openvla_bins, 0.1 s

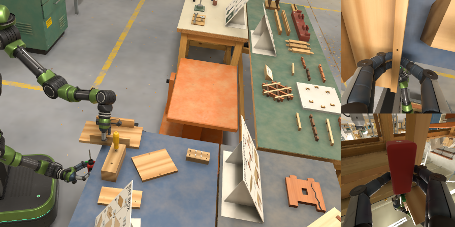R -443 311 1915, 97 -23 12, -24 -61 76, 35, tips 0 -21 140, 12 31 148, -12 31 148. L -337 125 1796, -7 68 73, -7 72 -69, 9, tips 0 11 143, 12 -15 146, -12 -15 146. Base. Camera 2108, 9 -76 -64

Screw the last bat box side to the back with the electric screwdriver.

133 124 131 127 126 127 40 128 128 128 128 128 128 128 128 128 128 128 128 128 128 128 0 128 128 128 128 128 128 128 128 128 128 128 128
